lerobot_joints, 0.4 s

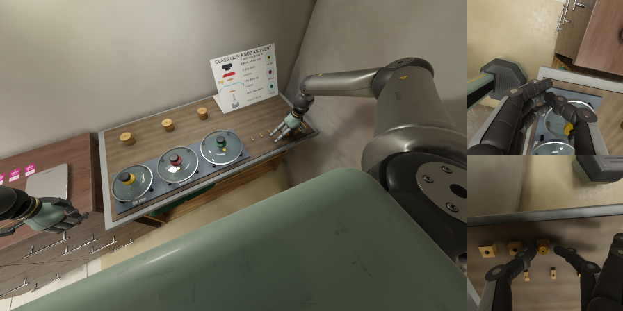R joints 86 58 -124 70 -52 11 12, 514 -525 37, 1 2 -100, -7 100 2, 28, tips 0 -23 145, 23 103 129, 0 22 146, -23 102 129. L joints 104 79 -120 113 -74 -4 -45, 406 443 156, 0 0 -100, 98 20 0, 0, tips 0 8 141, 23 2 144, 0 -4 146, -23 2 144. Torso joints 822. Base. Camera 115 -26 735, 47 -20 -86, -38 -92 0
{"right_j1.pos": 85.8, "right_j2.pos": 58.3, "right_j3.pos": -124.3, "right_j4.pos": 69.6, "right_j5.pos": -52.5, "right_j6.pos": 11.3, "right_j7.pos": 11.6, "right_grip.pos": 22, "right_thumb_x.pos": 0.0, "right_thumb_y.pos": -23.4, "right_thumb_z.pos": 144.9, "right_index_x.pos": 23.0, "right_index_y.pos": 102.8, "right_index_z.pos": 129.1, "right_middle_x.pos": 0.0, "right_middle_y.pos": 22.1, "right_middle_z.pos": 146.5, "right_ring_x.pos": -23.0, "right_ring_y.pos": 102.4, "right_ring_z.pos": 129.3, "left_j1.pos": 104.2, "left_j2.pos": 78.6, "left_j3.pos": -120.3, "left_j4.pos": 112.7, "left_j5.pos": -73.8, "left_j6.pos": -3.8, "left_j7.pos": -45.4, "left_grip.pos": 0, "left_thumb_x.pos": 0.0, "left_thumb_y.pos": 8.1, "left_thumb_z.pos": 140.9, "left_index_x.pos": 23.0, "left_index_y.pos": 2.3, "left_index_z.pos": 143.9, "left_middle_x.pos": 0.0, "left_middle_y.pos": -4.0, "left_middle_z.pos": 146.4, "left_ring_x.pos": -23.0, "left_ring_y.pos": 2.2, "left_ring_z.pos": 144.0, "t1.pos": 822.2, "forward.pos": 0.0, "left.pos": 0.0, "turn_left.pos": 0.0}

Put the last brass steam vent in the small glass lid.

{"right_j1.pos": 85.8, "right_j2.pos": 58.4, "right_j3.pos": -124.3, "right_j4.pos": 69.6, "right_j5.pos": -52.5, "right_j6.pos": 11.2, "right_j7.pos": 11.6, "right_grip.pos": 20, "right_thumb_x.pos": 0.0, "right_thumb_y.pos": -20.9, "right_thumb_z.pos": 144.9, "right_index_x.pos": 23.0, "right_index_y.pos": 102.2, "right_index_z.pos": 129.7, "right_middle_x.pos": 0.0, "right_middle_y.pos": 19.6, "right_middle_z.pos": 146.5, "right_ring_x.pos": -23.0, "right_ring_y.pos": 102.4, "right_ring_z.pos": 129.3, "left_j1.pos": 104.2, "left_j2.pos": 78.6, "left_j3.pos": -120.3, "left_j4.pos": 112.7, "left_j5.pos": -73.8, "left_j6.pos": -3.8, "left_j7.pos": -45.4, "left_grip.pos": 0, "left_thumb_x.pos": 0.0, "left_thumb_y.pos": 8.0, "left_thumb_z.pos": 140.1, "left_index_x.pos": 23.0, "left_index_y.pos": 0.7, "left_index_z.pos": 144.8, "left_middle_x.pos": 0.0, "left_middle_y.pos": -1.6, "left_middle_z.pos": 145.4, "left_ring_x.pos": -23.0, "left_ring_y.pos": 0.5, "left_ring_z.pos": 144.9, "t1.pos": 822.2, "forward.pos": 0.0, "left.pos": 0.1, "turn_left.pos": 0.0}
